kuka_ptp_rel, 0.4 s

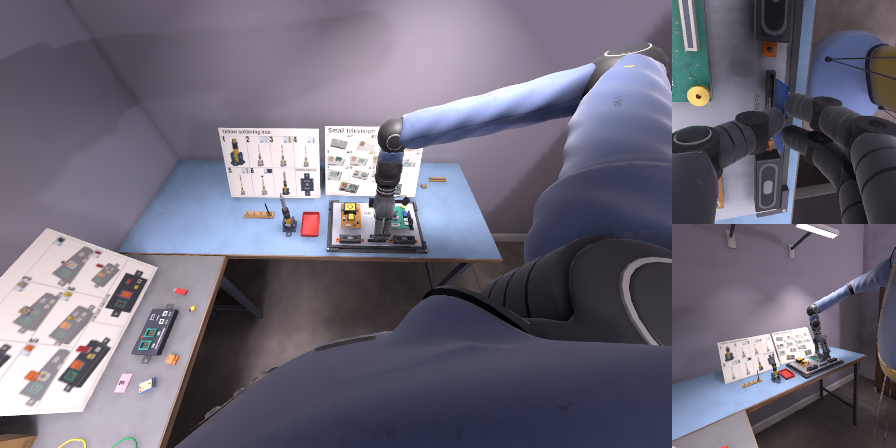R joints 95 62 -118 125 -71 3 -7, 490 -355 867, -24 9 -97, -89 38 25, 0, tips 0 -10 176, 15 9 177, -15 9 177. Torso joints 763. Base. Head -22 54. Camera 124 -35 1569, 54 -22 -81, -37 -93 0

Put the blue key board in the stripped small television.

PTP_REL {A1 -0.54, A2 -0.33, A3 -0.54, A4 -0.45, A5 0.78, A6 -0.59, A7 -0.25}
